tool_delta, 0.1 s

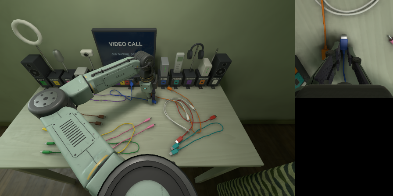R 21 549 456, 14 99 -5, -32 -1 -95, 16. Base. Head 0 50. Camera 573, 0 76 65, 100 0 0

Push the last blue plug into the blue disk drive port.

R504499475502500485494 B500500500
